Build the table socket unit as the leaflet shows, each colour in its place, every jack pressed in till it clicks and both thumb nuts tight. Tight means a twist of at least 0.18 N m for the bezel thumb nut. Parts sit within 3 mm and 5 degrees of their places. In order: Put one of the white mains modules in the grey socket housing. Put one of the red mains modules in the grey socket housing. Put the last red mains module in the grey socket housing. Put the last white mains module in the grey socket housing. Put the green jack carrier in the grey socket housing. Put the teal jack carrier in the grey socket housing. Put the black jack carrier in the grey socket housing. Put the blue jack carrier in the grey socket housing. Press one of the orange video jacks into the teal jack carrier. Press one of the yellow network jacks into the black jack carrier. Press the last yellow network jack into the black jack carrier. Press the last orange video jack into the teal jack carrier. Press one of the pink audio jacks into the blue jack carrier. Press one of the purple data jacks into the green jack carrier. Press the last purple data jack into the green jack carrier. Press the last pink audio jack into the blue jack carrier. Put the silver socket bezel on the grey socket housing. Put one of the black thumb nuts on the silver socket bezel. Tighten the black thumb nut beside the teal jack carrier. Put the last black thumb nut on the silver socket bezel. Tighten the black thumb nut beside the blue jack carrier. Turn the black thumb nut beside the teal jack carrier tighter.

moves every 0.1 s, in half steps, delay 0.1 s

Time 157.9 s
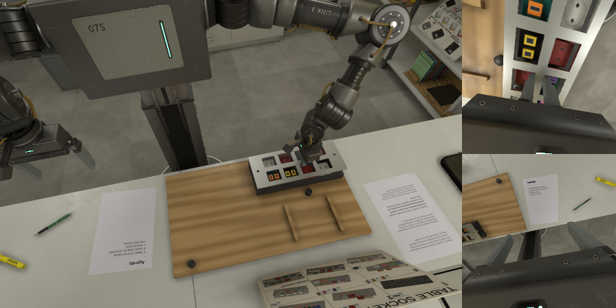C557 R400629325500600500402500480110e341543316 L556716378499600500480499598017e591602407

L500510500
L498510501
L498508501
L500506500
L500504500
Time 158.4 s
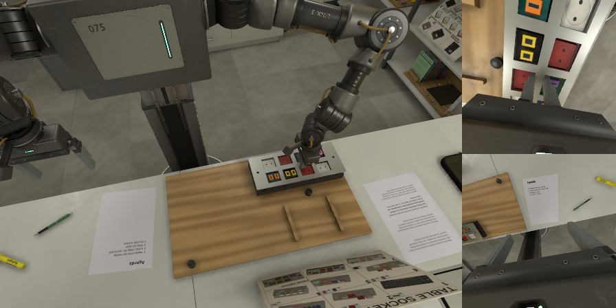C557 R400630325500600500402500480110e341543316 L556719378498600501480499598017e590604406

L500502500
hold
hold
L498502501500500500515
L498502501500500500503
L500500500
